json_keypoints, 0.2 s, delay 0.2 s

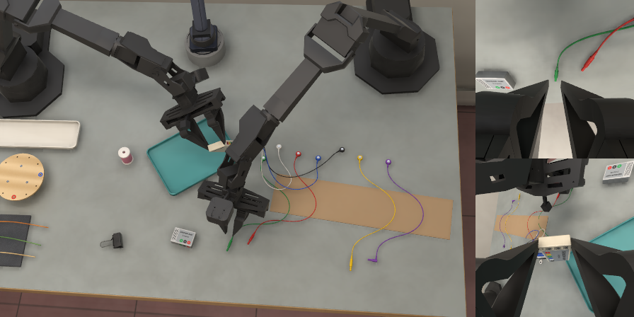R 334 35 139, 49 45 -75, 5 -87 -49, 39. L 507 55 43, 48 -18 -86, 36 93 0, 15. Camera 1062 192 1541, -44 -7 -90, 2 100 -9
{"right": {"points": [275.4, -18.7, 229.2, 332.5, 60.9, 153.9, 335.5, 9.3, 124.9]}, "left": {"points": [449.3, 77.5, 145.6, 513.2, 72.0, 42.7, 500.3, 38.9, 42.5]}}

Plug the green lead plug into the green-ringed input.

{"right": {"points": [275.6, -18.6, 229.3, 332.9, 59.2, 153.0, 335.6, 11.3, 126.1]}, "left": {"points": [460.7, 77.9, 119.9, 524.7, 71.6, 17.0, 511.5, 38.7, 16.9]}}
